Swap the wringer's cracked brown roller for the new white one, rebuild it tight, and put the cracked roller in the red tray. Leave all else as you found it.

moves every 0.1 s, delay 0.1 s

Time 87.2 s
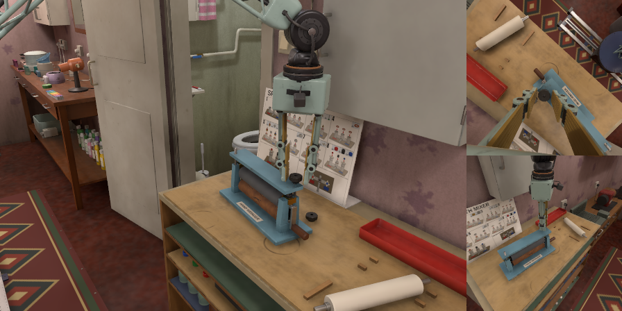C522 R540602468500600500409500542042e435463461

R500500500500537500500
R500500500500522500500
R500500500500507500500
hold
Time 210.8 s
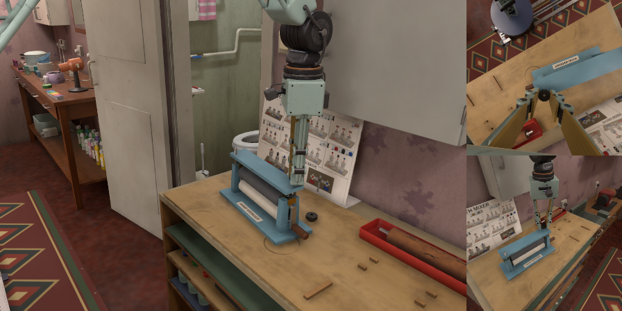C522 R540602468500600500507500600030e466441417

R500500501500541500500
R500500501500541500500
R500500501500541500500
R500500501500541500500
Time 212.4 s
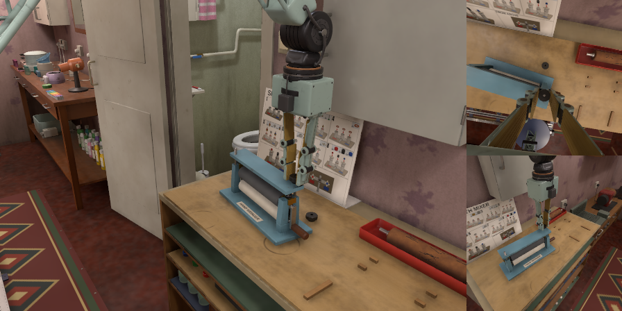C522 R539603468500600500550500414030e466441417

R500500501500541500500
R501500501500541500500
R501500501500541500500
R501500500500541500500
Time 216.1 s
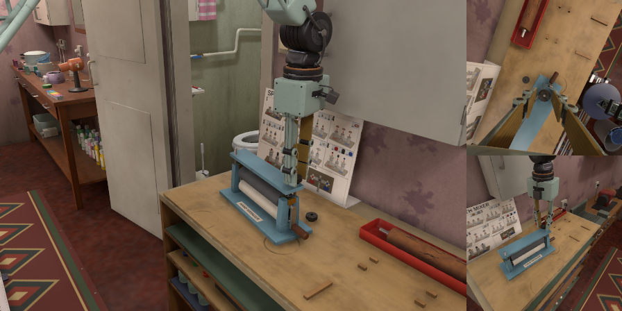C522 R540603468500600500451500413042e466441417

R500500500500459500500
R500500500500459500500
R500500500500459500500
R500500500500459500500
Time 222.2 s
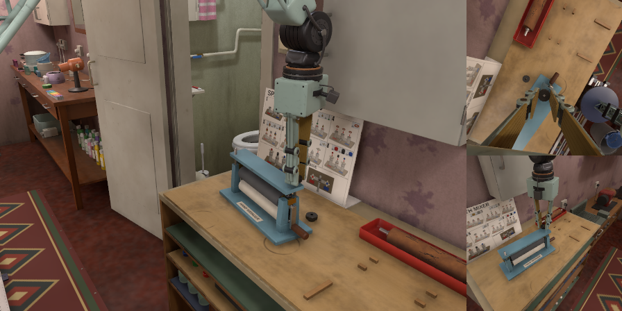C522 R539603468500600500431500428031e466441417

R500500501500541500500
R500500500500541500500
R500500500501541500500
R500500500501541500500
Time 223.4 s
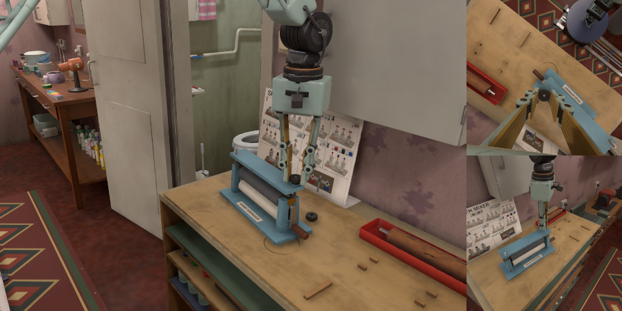C522 R540603468500600500409500542032e466441417

hold
hold
R500500500500492500500
R500500500500476500500
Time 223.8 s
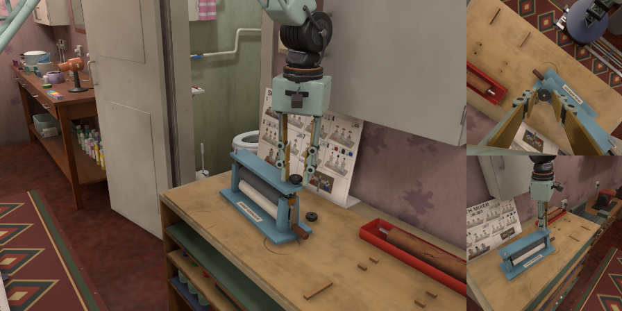C522 R539603468500600500409500541042e466441417

R500500500500463500500
R500500500500459500500
R500500500500459500500
R500500500500459500500
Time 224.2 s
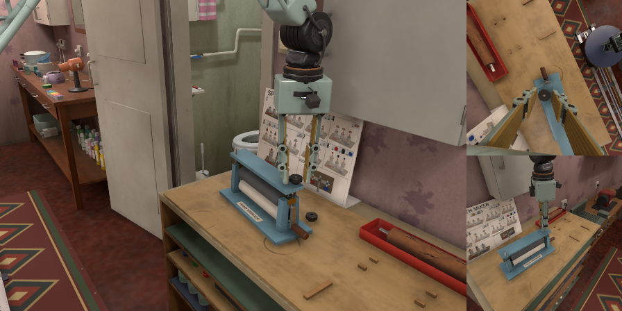C522 R540603468500600500402500481042e466441417

R500500500500459500500
R500500500500459500500
R500500500500459500500
R500500500500459500500
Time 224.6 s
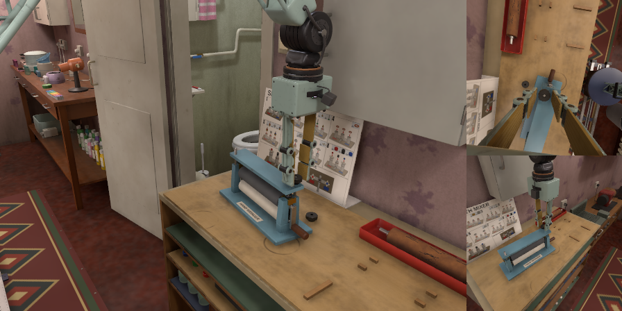C522 R540603468500600500425500433042e466441417

R500500500500459500500
R500500500500459500500
R500500500500459500500
R500500500500459500500
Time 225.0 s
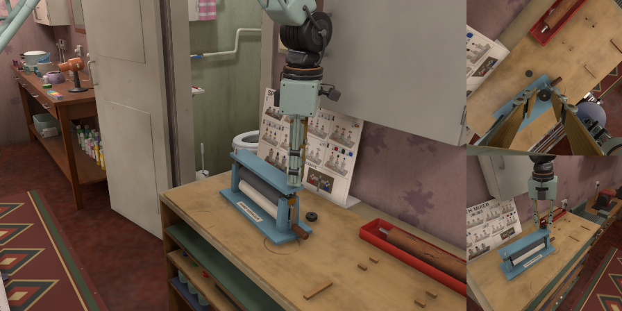C522 R540603468500600500486500401042e466441417

R500500500500459500500
R500500500500459500500
R500500500500459500500
R500500500500459500500
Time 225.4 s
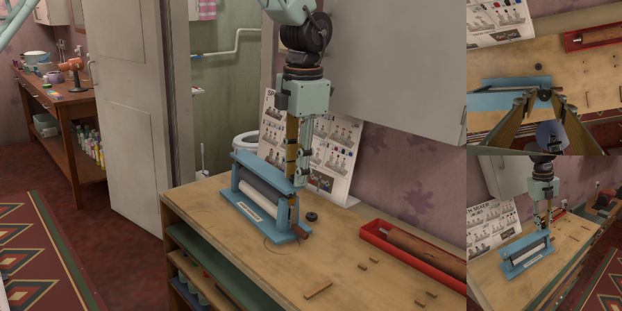C522 R540603468500600500545500411042e466441417

R500501500500459500500
R500501500500459500500
R500500500500459500500
R500499500500459500500
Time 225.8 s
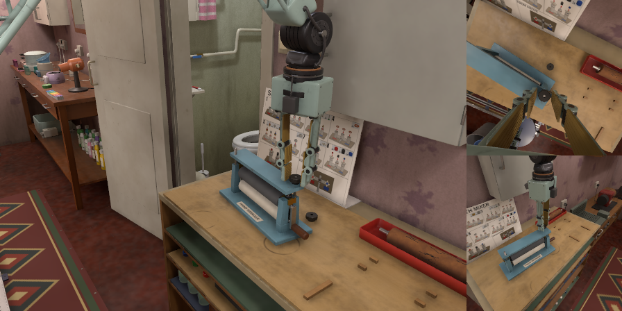C522 R540603468500600500589500454042e467441417

R500500500500459500500
R500500500500459500500
R500500500500459499500
R500500500500459499500
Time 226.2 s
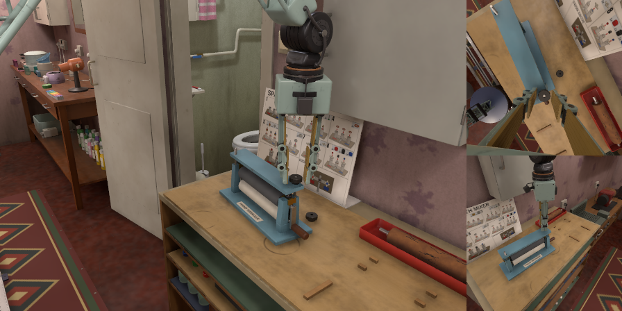C522 R540603468500600500599500513042e466441417

R500500500500459500500
R500500500500459500500
R500500500500459500500
R500500500500460500500
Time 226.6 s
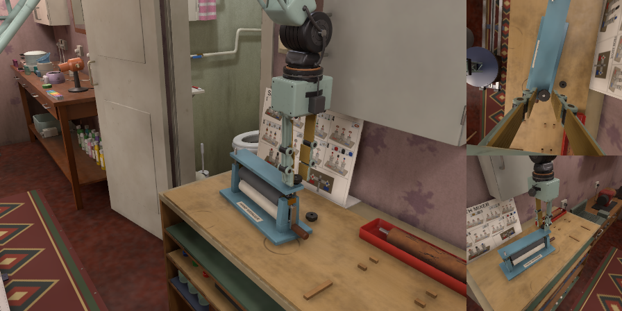C522 R540603468500600500578500563042e466441417

R500500500500460500500
R500500500500459500500
R500500500500459500500
R500501500500459500500
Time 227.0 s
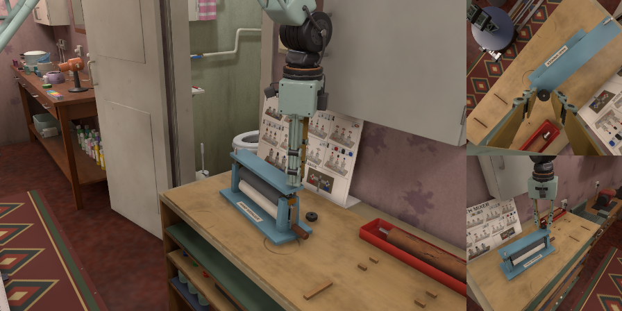C522 R540603468500600500521500598042e466441417

R500500500500469500500
R500499500500486500500
R500500500
hold
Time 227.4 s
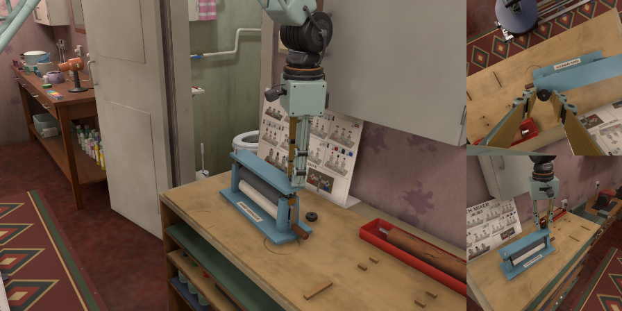C522 R540603468500600500493500600042e466441417

R500500500500501500460
R500500500500500500460
R500500500500500500460
hold
R500500501500500500468
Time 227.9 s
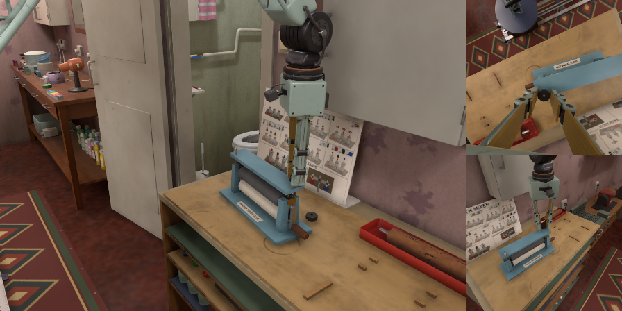C522 R540603468500600500493500600031e466441417

hold
hold
R500500500500511500500
R500500500500527500500
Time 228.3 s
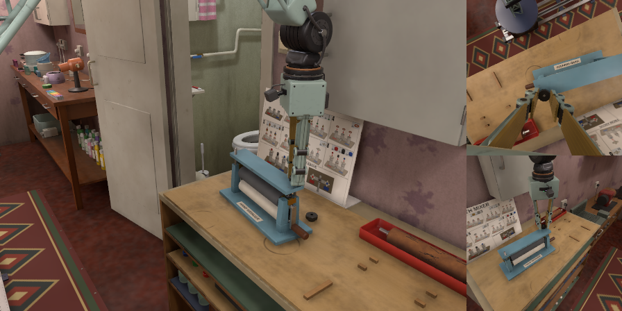C522 R540603468500600500499500600030e466441417

R500500500500538500500
R500500501500541500500
R500500501500541500500
R500500501500541500500
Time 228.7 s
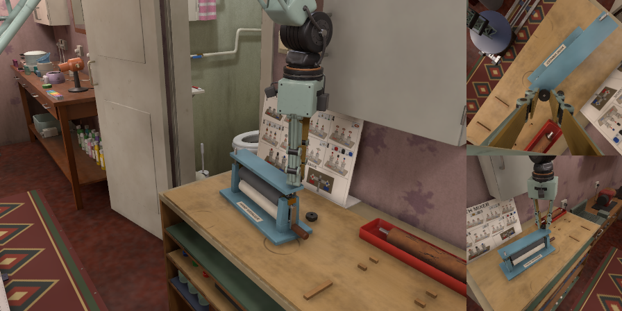C522 R540603468500600500548500588030e467441417

R500500500500541500500
R500500500500541500500
R500500501500541500500
R500500501500541500500
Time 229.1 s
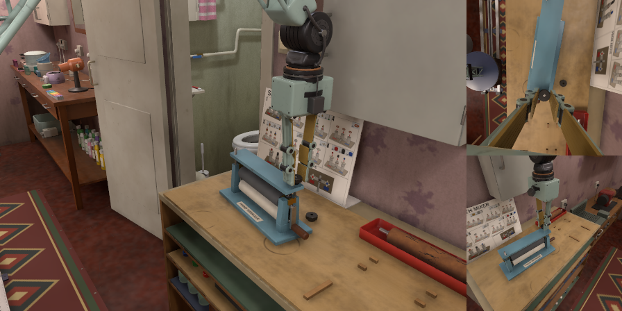C522 R540603468500600500593500537030e467441417

R500500501500541500500
R500500501500541500500
R500500501500541500500
R500500501500541500500
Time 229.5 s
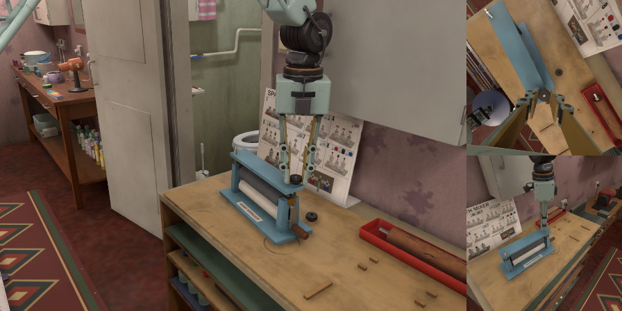C522 R539603468500600500599500484030e466441417

R500500500500541500500
R500500500500541500500
R500500501500542500500
R500500501500542500500
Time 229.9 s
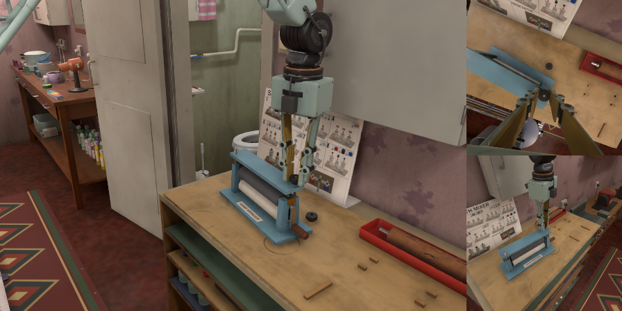C522 R539603468500600500565500424030e467441417

R500500501500541500500
R500500500500541500500
R500500500500541500500
R500500500500541500500
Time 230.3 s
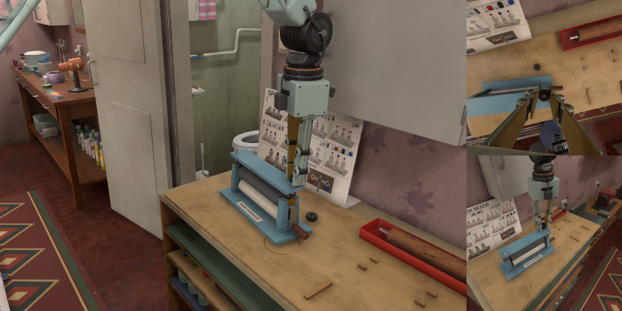C522 R539603468500600500509500400030e467441417

R500500501500541500500
R500500501500541500500
R500500501500541500500
R500500500500541500500
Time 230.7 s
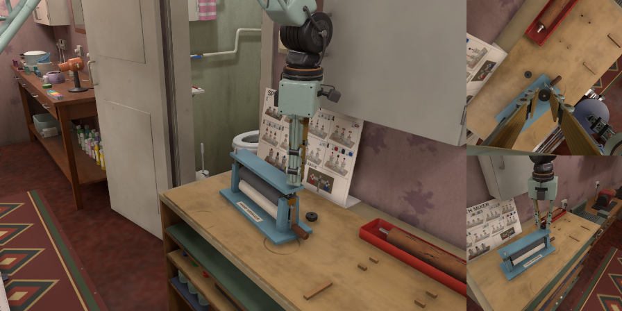C522 R539603468500600500457500410030e467441417

R500500500500541500500
R500500500500541500500
R500500501500541500500
R500500501500542500500
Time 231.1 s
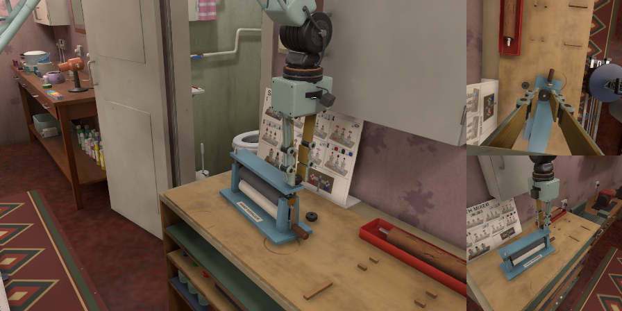C522 R539603468500600500410500457031e466441417

R500500500500542500500
R501500500500542500500
R500500500500542500500
R500500500500542500500
